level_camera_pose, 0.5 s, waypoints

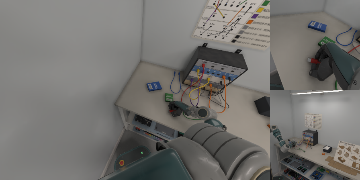R 247 636 266, -43 90 -8, -18 0 98, 11, tips 18 29 106, 17 65 108, 6 44 74, -10 41 66, -21 39 59. Base. Camera 632, 0 82 58, 100 0 0
R562659316457590492482500598011t500500500i500500500m500500500r500500500l500500500 B500500500

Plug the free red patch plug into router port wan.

R562660316457590492482500598002t500505500i501492500
